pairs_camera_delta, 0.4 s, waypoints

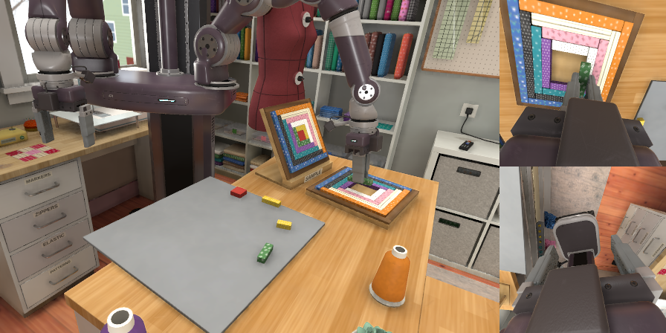R -425 -65 743, -5 91 41, -99 -10 11, 94. L 294 26 844, 5 95 31, -68 27 -69, 15. Base. Camera 1130, 5 -91 -41

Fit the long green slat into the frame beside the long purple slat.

R: position x=+0 y=+0 z=+0 rotation rx=-0.1 ry=+0.0 rz=+0.1 | L: position x=+25 y=-2 z=+22 rotation rx=-1.0 ry=+0.6 rz=-0.7 grip=-15 | base forward=+0 left=+0 turn_left=+0.0
